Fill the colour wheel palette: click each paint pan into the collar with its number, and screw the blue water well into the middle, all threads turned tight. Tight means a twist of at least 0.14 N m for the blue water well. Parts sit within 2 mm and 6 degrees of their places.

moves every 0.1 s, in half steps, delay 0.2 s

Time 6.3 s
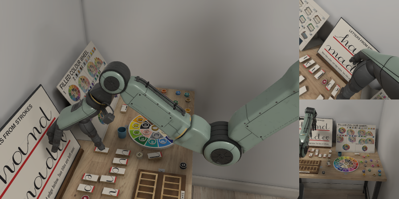C536 R447647395500600500400500498115t519487648i527625649m505626650r484626645e550631384

hold
B497500495
B491500483
B484500468
R507496504 B478501457
R506496506 B474501451
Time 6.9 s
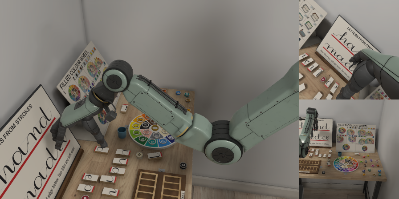C536 R450647401501600500400501502115t519487648i527625649m505626650r484626645e552631385

B475501454
B480501463
B488500477
R495504496 B496500492
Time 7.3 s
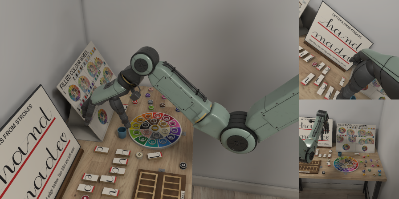C536 R469646427500600500401500517115t519487648i527625649m505626650r484626645e568631396

R494504495
hold
hold
hold
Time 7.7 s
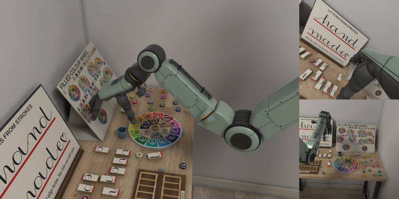C536 R470647429500600500402500518115t519487648i527625649m505626650r484626645e569631397

hold
hold
hold
E504500
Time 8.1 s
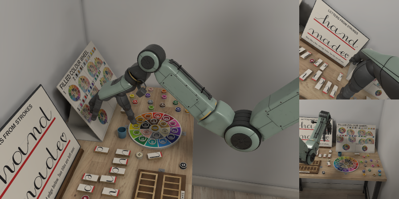C536 R470647429500600500402500518115t519487648i527625649m505626650r484626645e569631397

E523500
E548500
E566500
E563500
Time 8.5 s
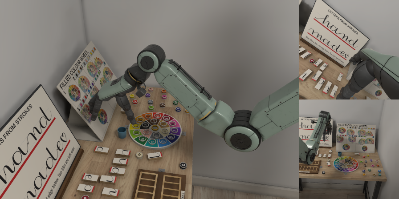C536 R470647429500600500402500518115t519487648i527625649m505626650r484626645e569631397

E542500
hold
hold
hold
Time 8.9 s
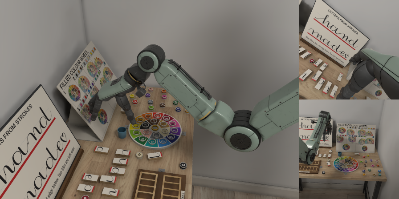C536 R470647429500600500402500518115t519487648i527625649m505626650r484626645e569631397

hold
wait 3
Ri498500500m500489500r500496501
Ri496500500m500459491r499473498
Ri494500499m501435465r501432476
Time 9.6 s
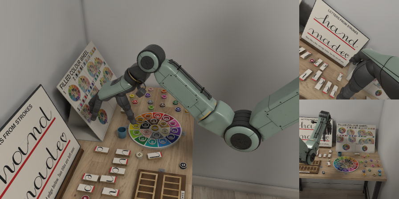C536 R470647429500600500402500518115t519487648i527625649m505623650r484625646e569631397

Ri494500499m503443447r503430446
Rm501470456r504456440
Rm500494476r502488459
Rm501499490r500501486
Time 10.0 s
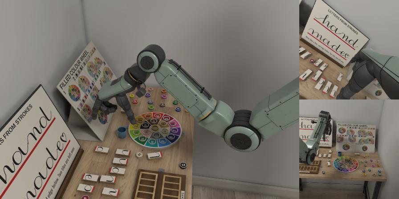C536 R470647429500600500402500518083t519487647i520625648m507554600r486549596e569631397

Rm501499494r500500495
hold
hold
hold
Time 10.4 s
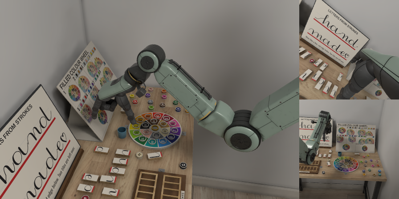C536 R470647429500600500402500518083t520487647i519625648m508553590r486549581e569631397

R526500498500502500500t500501500i500494502
R556500495500506500500t500504501i500489502
R590502493500508500500t500507501i500487501
R613504491500510500500t500510501i500488500
